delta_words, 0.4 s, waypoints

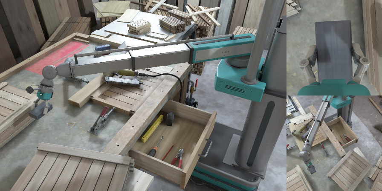R -504 844 1000, -29 81 -51, -87 0 49, 56. Camera 1122, 0 60 80, 100 0 0

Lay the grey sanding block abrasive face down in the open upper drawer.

R right 142 near 7 ccw 14 close 10
